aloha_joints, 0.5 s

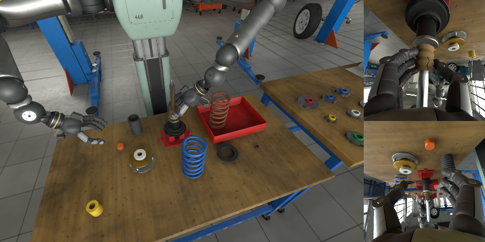R joints 87 72 -116 94 -44 37 -65, 456 -321 157, -2 68 -73, -100 -3 0, 71, tips 0 -46 145, 23 43 146, 0 43 147, -23 43 147. L joints 90 36 -117 104 -31 22 -38, 446 1 184, -22 -64 -73, 95 -32 -1, 33, tips 0 26 145, 23 -21 146, 0 -25 147, -23 -18 146. Torso joints 770. Base. Camera 990 -126 686, -67 20 -72, 30 95 -2
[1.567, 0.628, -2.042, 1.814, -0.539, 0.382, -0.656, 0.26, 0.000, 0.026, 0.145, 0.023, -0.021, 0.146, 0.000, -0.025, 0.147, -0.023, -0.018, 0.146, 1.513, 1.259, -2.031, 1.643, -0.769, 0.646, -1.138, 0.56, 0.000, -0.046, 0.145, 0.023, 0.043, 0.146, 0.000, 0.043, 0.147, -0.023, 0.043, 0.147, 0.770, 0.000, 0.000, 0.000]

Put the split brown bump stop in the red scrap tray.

[1.793, 0.701, -1.943, 1.957, -0.645, 0.493, -0.474, 0.15, 0.000, 0.015, 0.141, 0.023, -0.016, 0.145, 0.000, -0.018, 0.145, -0.023, -0.015, 0.145, 1.353, 1.209, -1.908, 1.361, -0.484, 0.583, -0.726, 0.56, 0.000, -0.046, 0.145, 0.023, 0.044, 0.146, 0.000, 0.044, 0.147, -0.023, 0.044, 0.147, 0.771, 0.000, 0.000, 0.000]
